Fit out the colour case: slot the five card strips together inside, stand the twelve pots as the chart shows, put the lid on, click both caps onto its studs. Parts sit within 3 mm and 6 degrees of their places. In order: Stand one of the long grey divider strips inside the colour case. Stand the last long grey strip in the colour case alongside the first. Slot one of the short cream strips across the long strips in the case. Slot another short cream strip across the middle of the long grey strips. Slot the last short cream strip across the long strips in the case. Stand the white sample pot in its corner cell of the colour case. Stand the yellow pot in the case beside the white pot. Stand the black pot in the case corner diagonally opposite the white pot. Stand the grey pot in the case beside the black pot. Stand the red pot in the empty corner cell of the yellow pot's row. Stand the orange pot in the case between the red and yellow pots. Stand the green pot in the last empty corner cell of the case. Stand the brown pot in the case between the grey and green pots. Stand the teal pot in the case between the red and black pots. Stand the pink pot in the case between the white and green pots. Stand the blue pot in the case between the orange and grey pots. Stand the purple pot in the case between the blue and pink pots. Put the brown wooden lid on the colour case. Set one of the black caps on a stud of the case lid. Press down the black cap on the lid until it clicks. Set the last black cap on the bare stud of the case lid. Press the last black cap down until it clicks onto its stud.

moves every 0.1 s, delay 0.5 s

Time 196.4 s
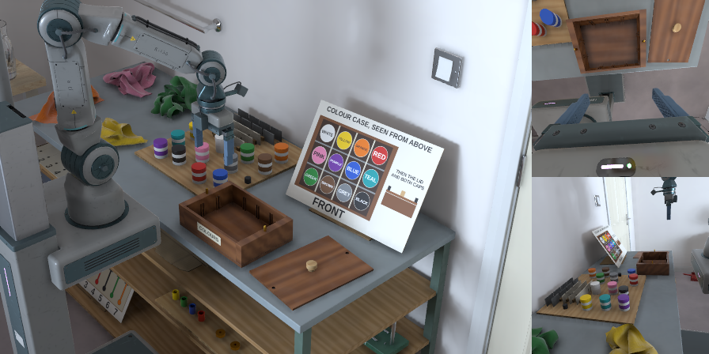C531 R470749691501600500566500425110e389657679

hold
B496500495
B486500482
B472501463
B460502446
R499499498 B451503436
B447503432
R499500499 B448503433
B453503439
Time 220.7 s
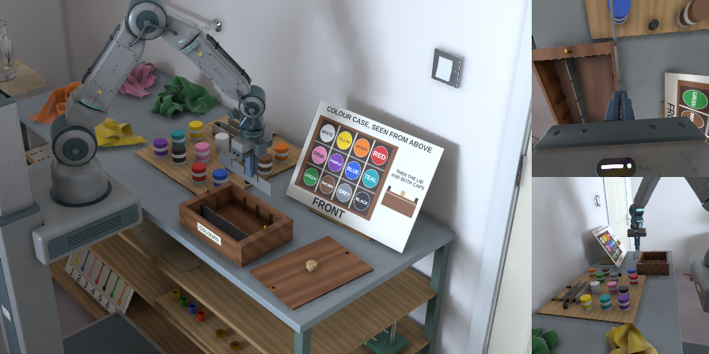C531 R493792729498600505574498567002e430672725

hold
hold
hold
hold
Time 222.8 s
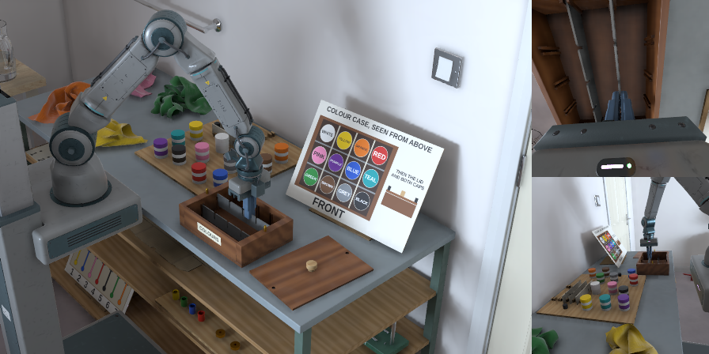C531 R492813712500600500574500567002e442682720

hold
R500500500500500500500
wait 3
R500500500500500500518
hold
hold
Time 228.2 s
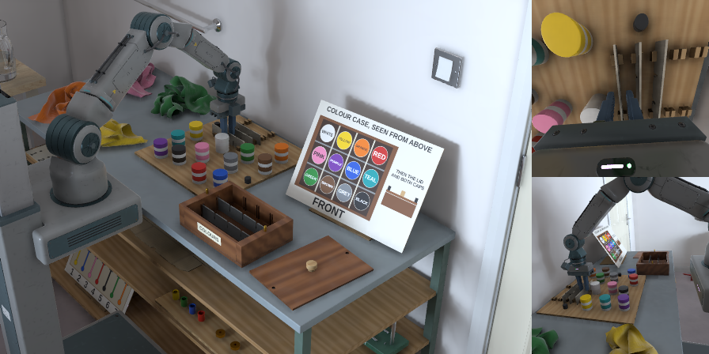C531 R471815836499600500575500567020e423704783

R500493499
R500480499e492488497
R500464498
R500453495500501500500
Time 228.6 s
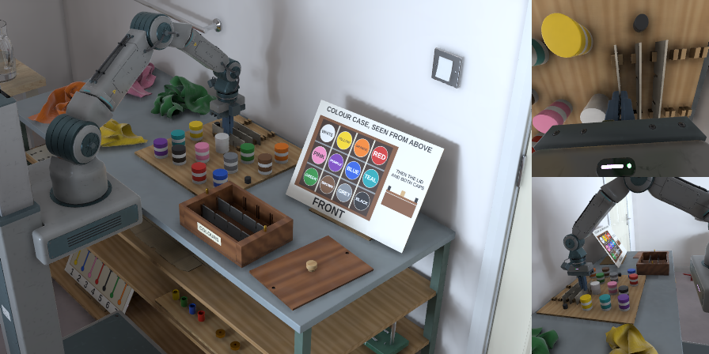C531 R471815836499600500575500567002e423704783

R502454483500504500500
R505464467500509500500
R507478456500514500500
R507491451501517500500
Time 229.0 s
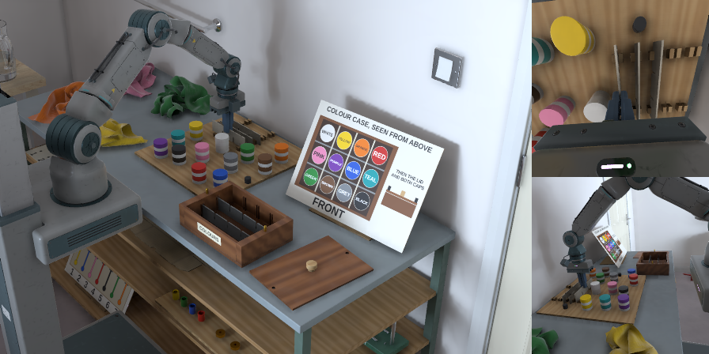C531 R471807835499600500575500567002e421700782

R507498450501518499500
R508500449500518499500
R507500450500518500500
R507500450500518500500e498488483
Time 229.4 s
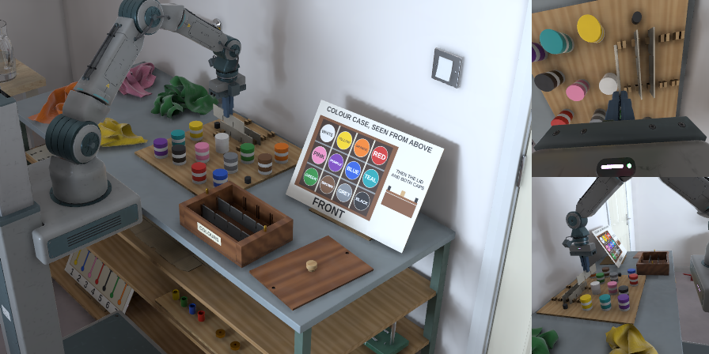C531 R472793826500600501580500560002e418690775

R507500450500518500500e497489483
R507500450501519500500e500490482
R508500449501519500500
R508500449500518500500
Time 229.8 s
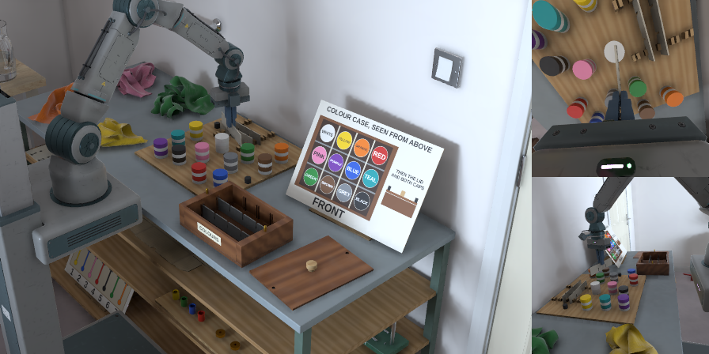C531 R476791802501600502594498533002e417679763

R507500450500518500500
R507500450501518500500
R507500449501518500500
R507500449501518500500
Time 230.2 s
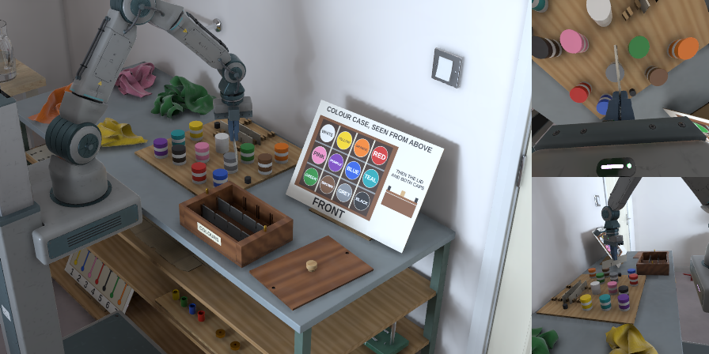C531 R479791781502600503600498506002e417675755

R507500450500518500500
R508500450500519500500
R508500450501518500500e507499487
R508500450501518499500
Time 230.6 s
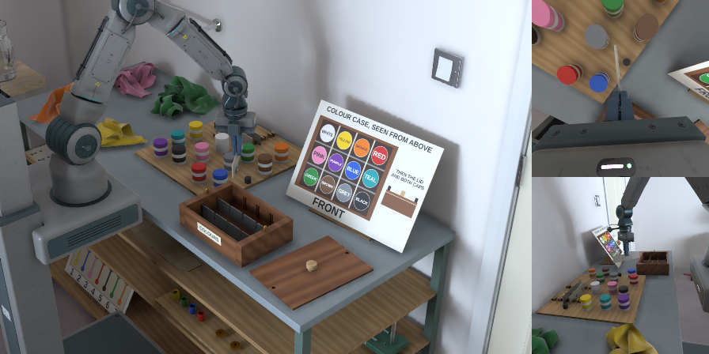C531 R482792762503600503599498483002e418672749

R507500450501518500500
R507500450501518500500
R508500449501517500500
R508502448500514500500
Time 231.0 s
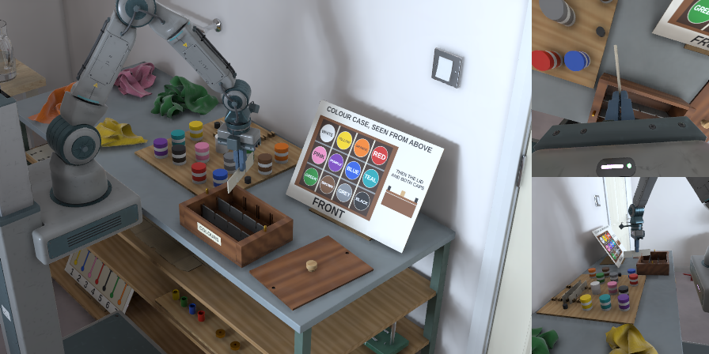C531 R486792738504600504589499454002e421671740

R506506456500510500500
R504512470
R502511484
R501506494
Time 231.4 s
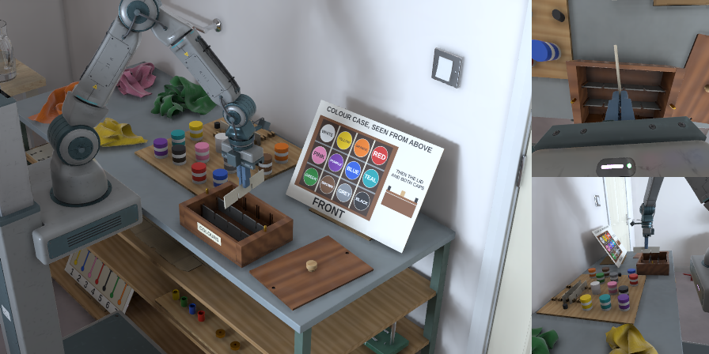C531 R489792719505600505576499435002e425671735

hold
hold
hold
R501506500
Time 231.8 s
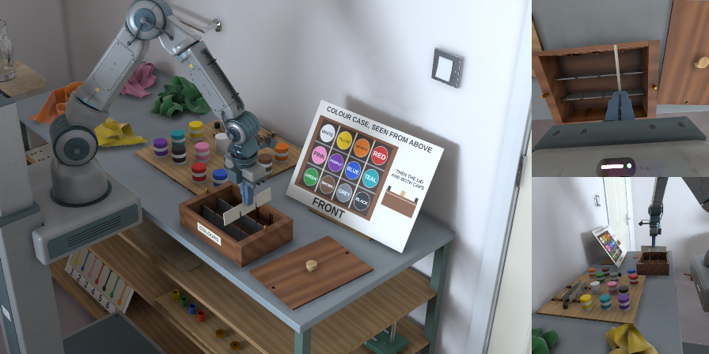C531 R491795702505600504568500426002e432675727

R501512500501500500500
R500511499
R499506498
R498506499
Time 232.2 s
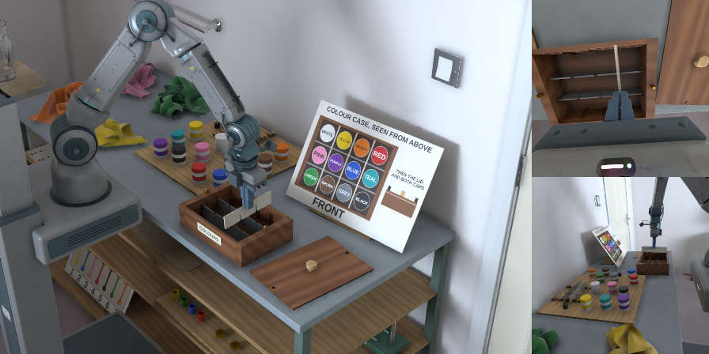C531 R491796702505600504568499426002e433675727

R499508500
R501511501498500502500
R501513501496500503500e512512514
R501517501497500503500
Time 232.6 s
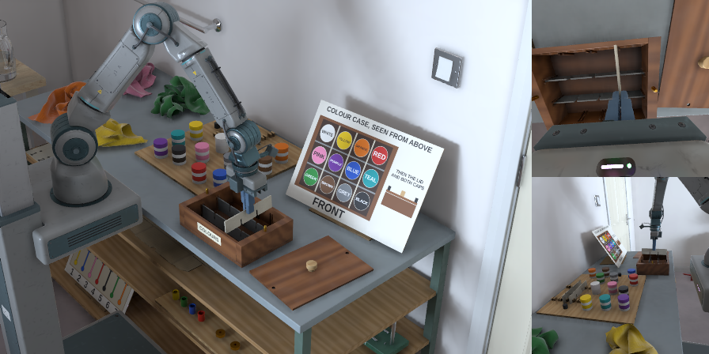C531 R492800701505600505568500426002e435676726

R501519501498500503500
R500519500
R501518501
R500513500
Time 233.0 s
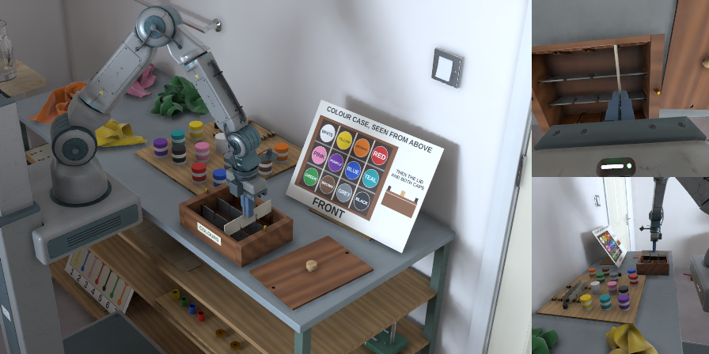C531 R491803701504600503568500426002e437678726

R500509499
hold
hold
R500501501500500500518
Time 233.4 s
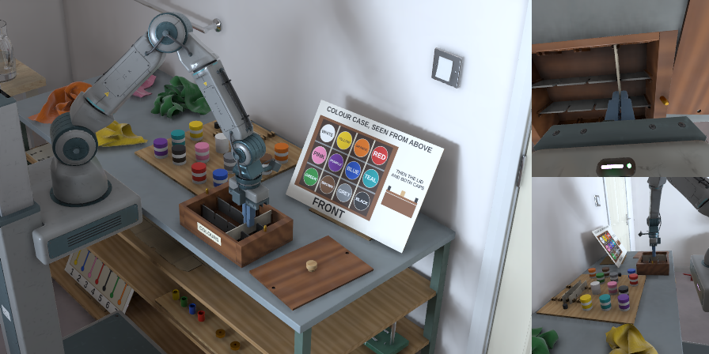C531 R492811702500600501568500426002e443684730

hold
hold
hold
R500497500
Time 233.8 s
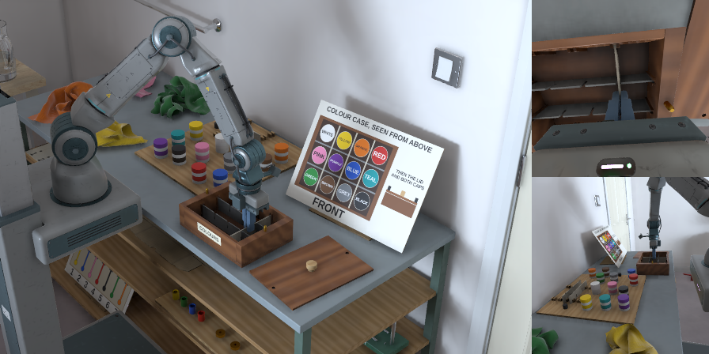C531 R492814702500600501568500426002e445686729

R500485500
R500473502
R498465513500498500500
R497466527500496500500
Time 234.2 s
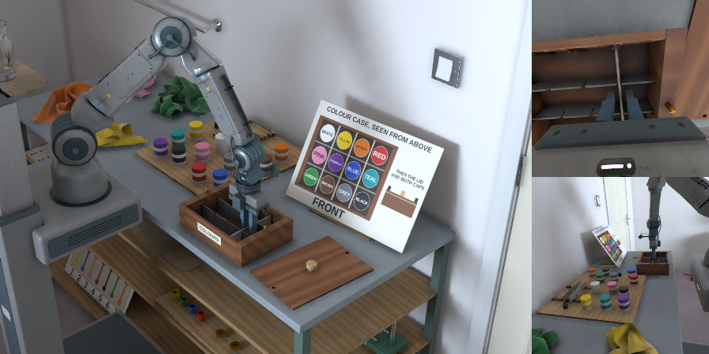C531 R492815702500600501568500426020e445686729

R496478541500491500500
R495491550500486500500e482493523
R495498554499482500500
R495500555500481500500
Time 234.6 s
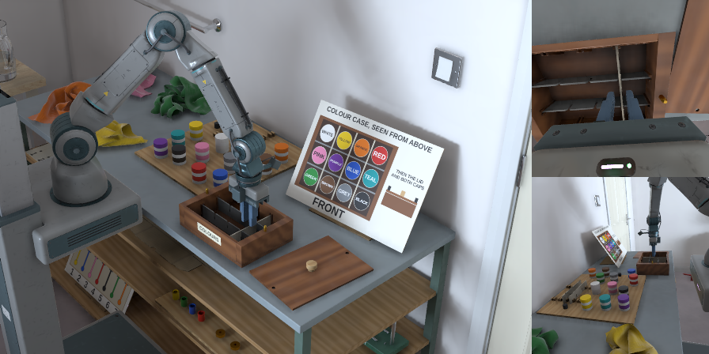C531 R492807703500600501568500426020e442683730

R495500555500481500500
R495500554500481500500
R494500556500480500500
R494500555500480500500
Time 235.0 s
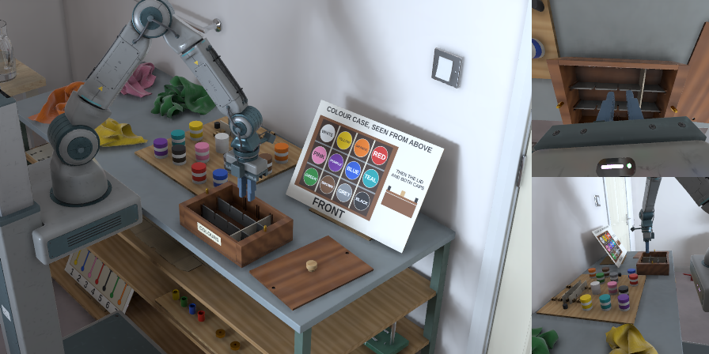C531 R490799721501600500578500438020e432677737

R495500554500481500500
R495500554500481500500
R495500555501481500500e494508521
R495500555501481500500
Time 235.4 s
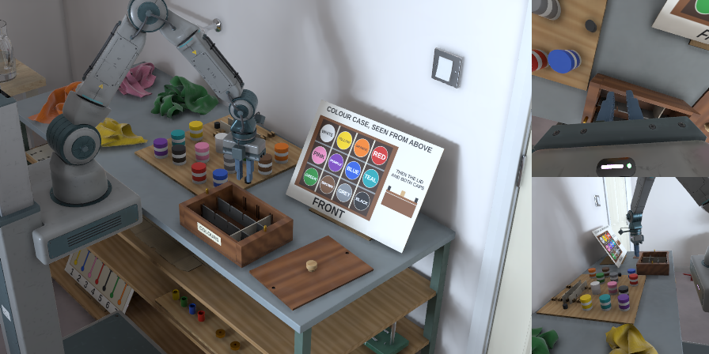C531 R487799747501600500594499466020e426676747

R495500555500481500500
R495500554500481500500
R495500554500481500500
R495500555500480500500
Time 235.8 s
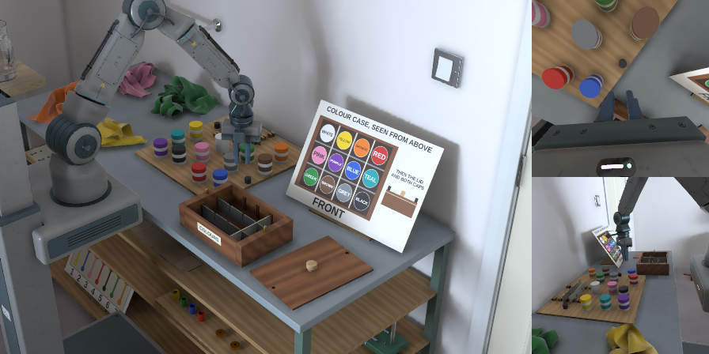C531 R485799770501600500600499494020e423679756

R495500555500480500500
R495500554500481500500
R495500554500481500500
R494500555501481500500e500522523
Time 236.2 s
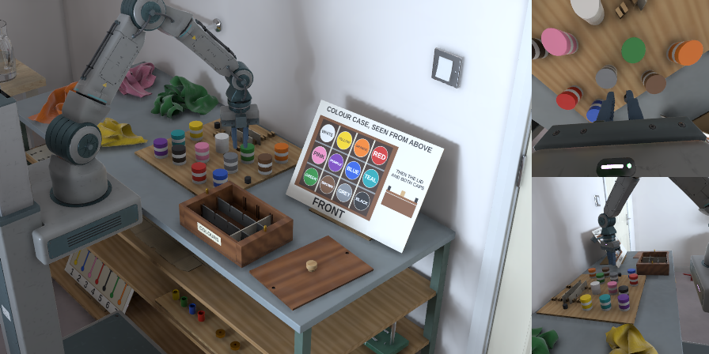C531 R482799794500600500598500522020e422683764

R495502555501483500500
R495505552500486500500
R496510540500491500500
R498513525
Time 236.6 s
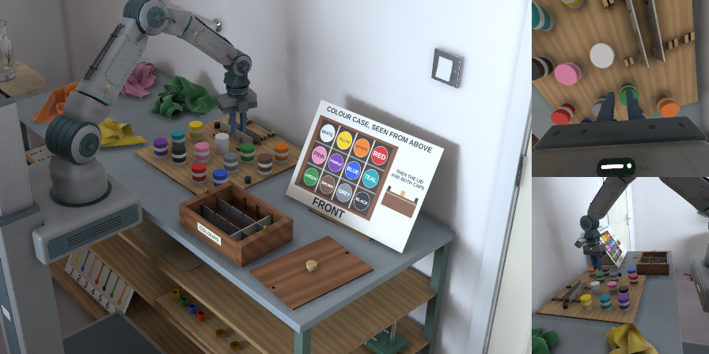C531 R480799814500600499589500546020e422689770

R499510512
hold
hold
hold
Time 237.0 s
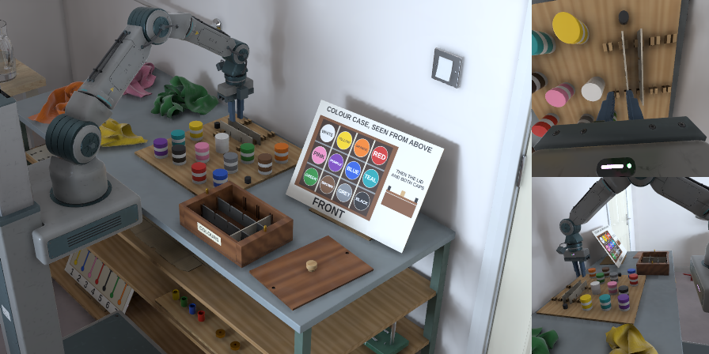C531 R478800837500600499576500565020e422699780

hold
hold
R501499499
hold
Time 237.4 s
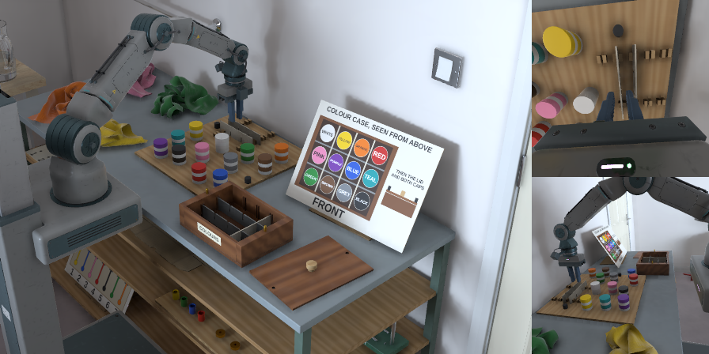C531 R477804841500600500575500566020e423705784

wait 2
R500509500
R499518500
R499527500
R500528500
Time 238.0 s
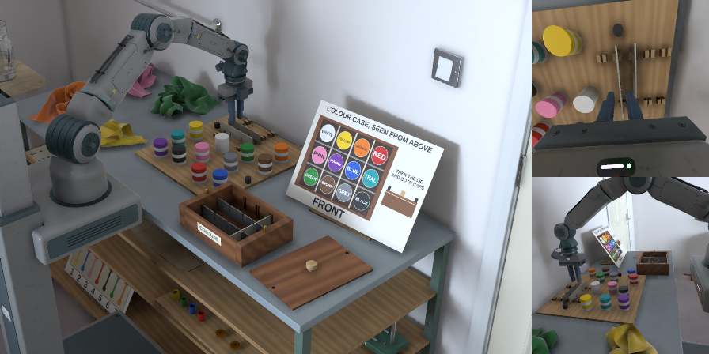C531 R477804841500600500575500566020e423705784

R500524499
R500516500
R500507500
R500502500
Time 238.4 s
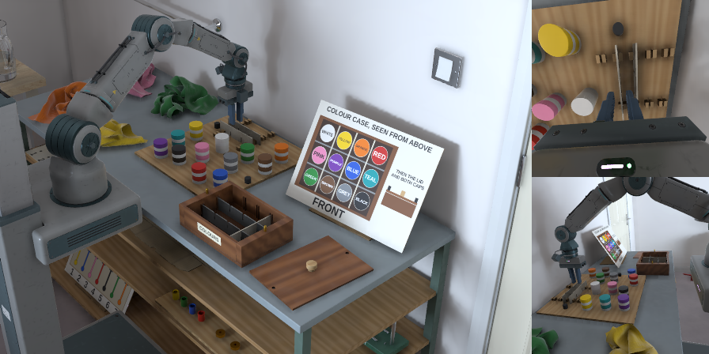C531 R477808841500600500575500566020e424708785

hold
R500500500500500501480
hold
hold
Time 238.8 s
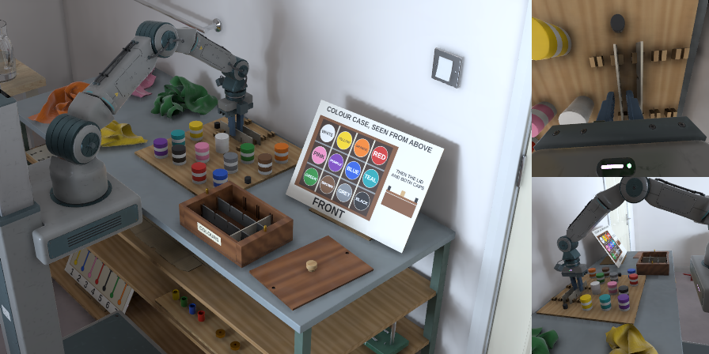C531 R477818841500600500575500566020e426712787

hold
R500492500
R500480500
R500465498
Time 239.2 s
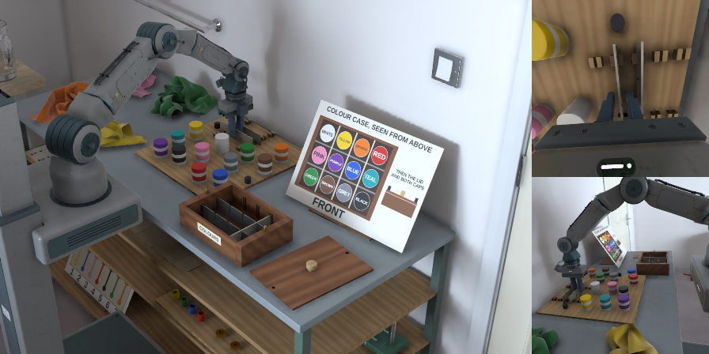C531 R477818841499600500575501566002e426713786

R500453494
R500454483500504500500e488467485
R501464468500510499500
R501479457500514499500
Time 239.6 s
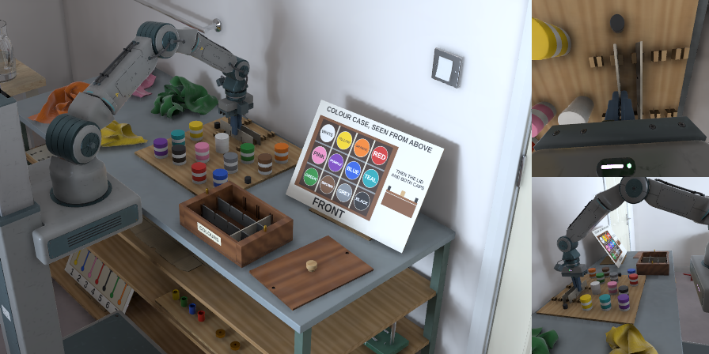C531 R477814841499600500575501566002e426711786

R502490452500517500500
R502498452501518500500
R501500452501518500500
R501500451500518500500
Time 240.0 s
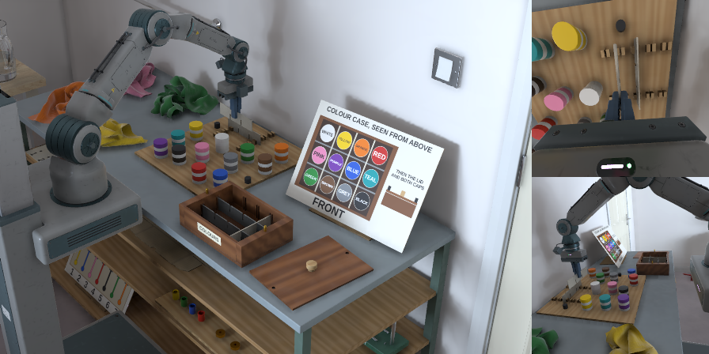C531 R477797834500600500579500561002e421697779

R501500451500518500500
R502500452500518500500
R502499452501518500500e496486484
R502500452501518500500e496487484
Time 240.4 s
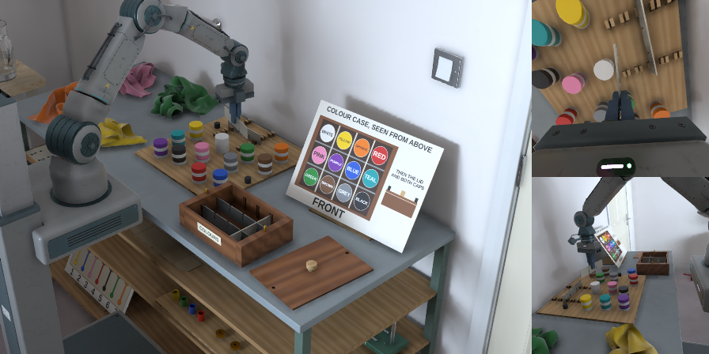C531 R478794814501600502592498539002e419686770

R501500452500518500500
R502500451500518500500
R501500452501518500500
R501500452501518499500
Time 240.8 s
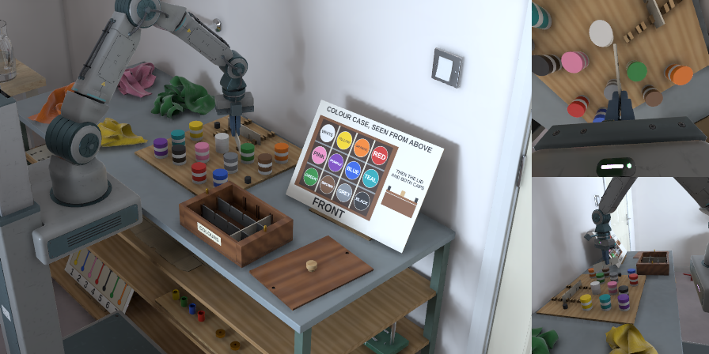C531 R479794796501600502599498517002e418680763

R501500452501518500500
R502499452501518500500
R502500451501518500500
R501500452500518500500
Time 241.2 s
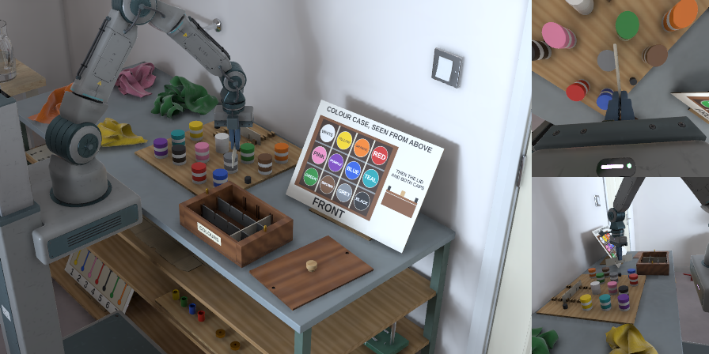C531 R480794775502600503599498490002e417675756

R501500452500518500500
R502500452501518500500
R502500452501518500500e506499486
R502501451501517501500e508501486
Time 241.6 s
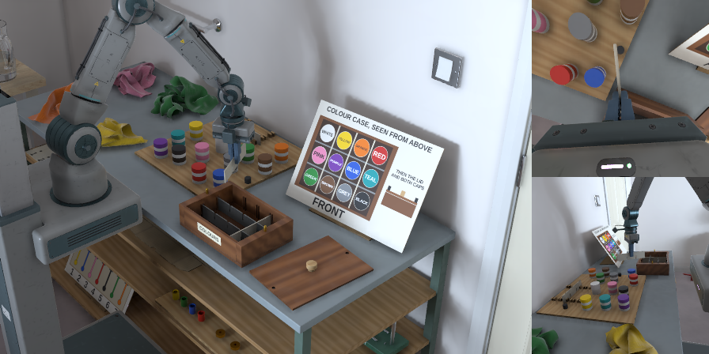C531 R481794755504600504593498464002e418672747

R502502450501515500500e511502484
R502506455501510500500
R501511470500505500500
R500512485
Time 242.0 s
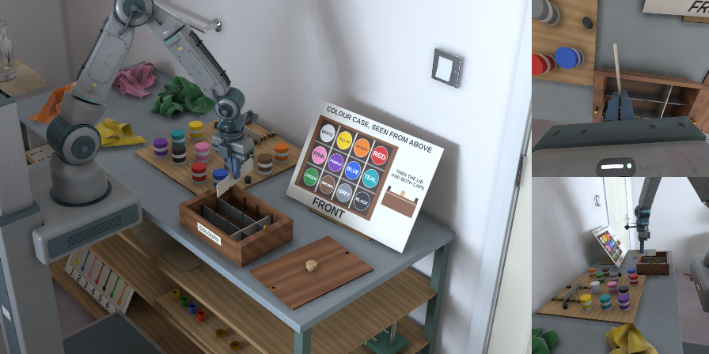C531 R482794731505600504578499438002e421670738

hold
R500501498
hold
hold
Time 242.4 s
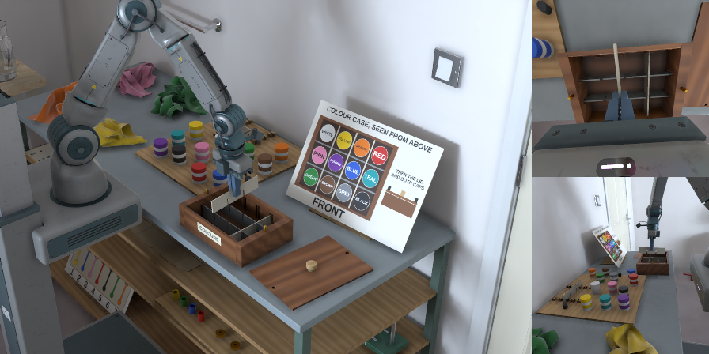C531 R482797713505600505567500426002e426671732

R500506500
R500511500
R499511499
R498507499
R498506499
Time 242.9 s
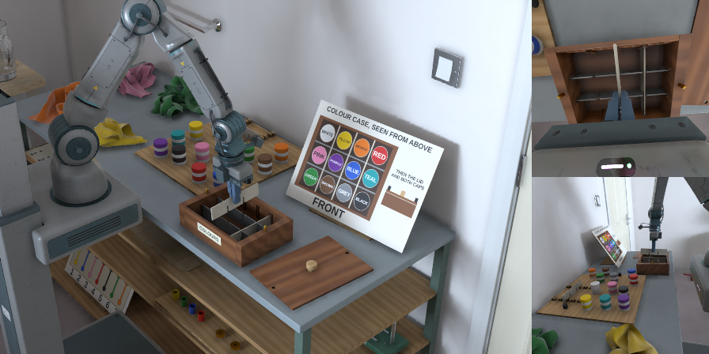C531 R482798712505600504567500426002e427672731

R500508500
R501511500499500501500
R501513501497500503500
R501516501497500504500
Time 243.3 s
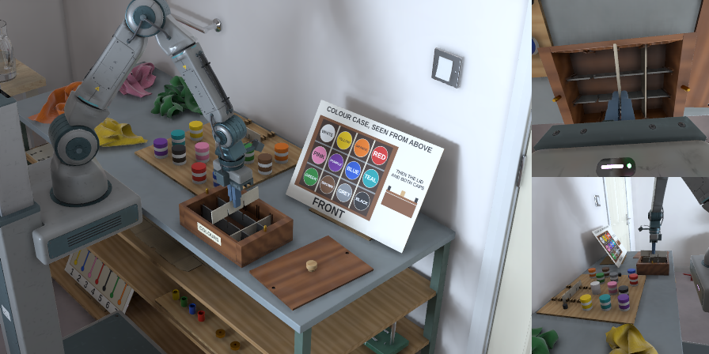C531 R482802712505600504567500426002e430674731

R501519501498499502500
R501519500499500501500
R500518500
R500514500
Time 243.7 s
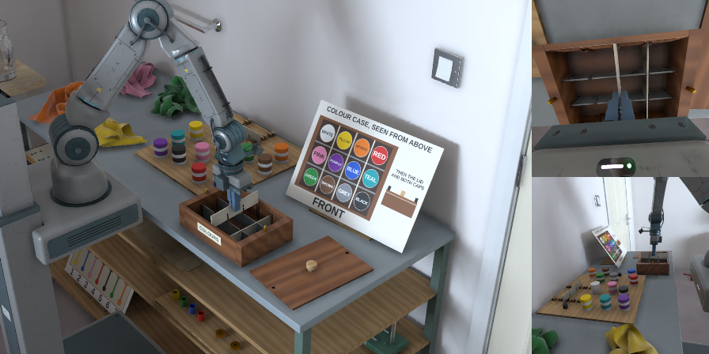C531 R482806712504600503567500426002e434677732

R500509499
hold
hold
R501500500
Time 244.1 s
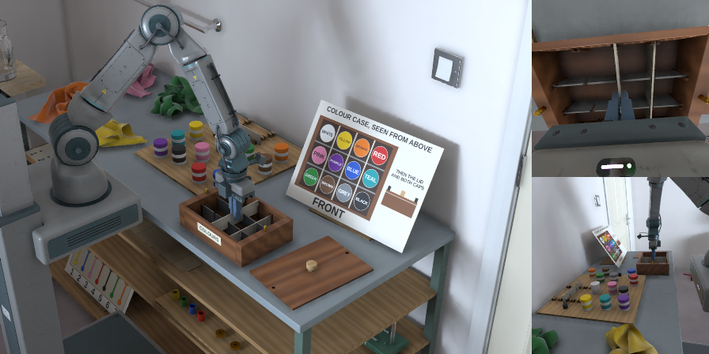C531 R482814712501600501568500426002e440682734

hold
R501500500500500500518
hold
hold
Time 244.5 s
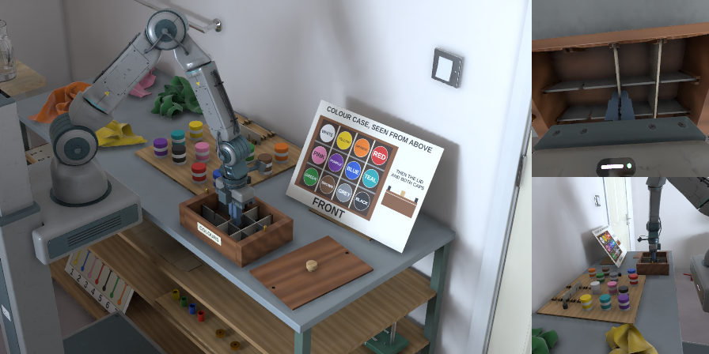C531 R482817712501600500567500426002e441683733

hold
R500498500
R500486500
R499472502
R499462510500498500500
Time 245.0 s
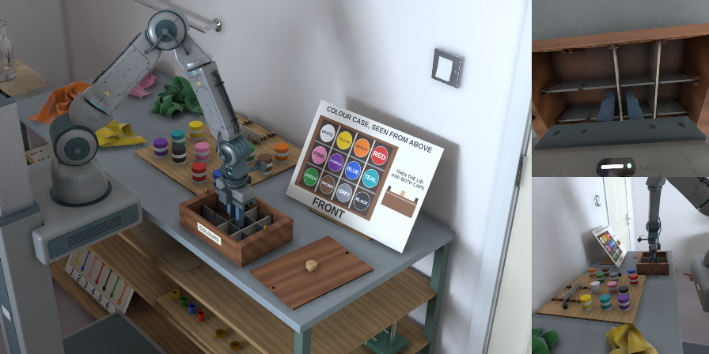C531 R483817712501600500567500426020e441683733

R500461521500496500500e468481516
R501472536500491500500
R501486548499485500500
R501496553499482500500
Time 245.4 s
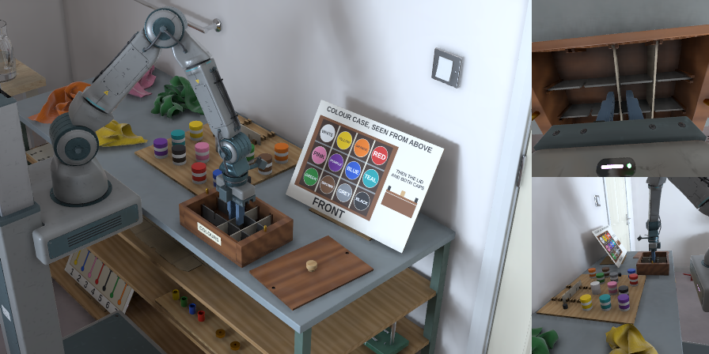C531 R483813712501600501567500426020e440682733

R501499554500481500500
R501500554500481500500
R501500553500481500500
R501500553500481500500
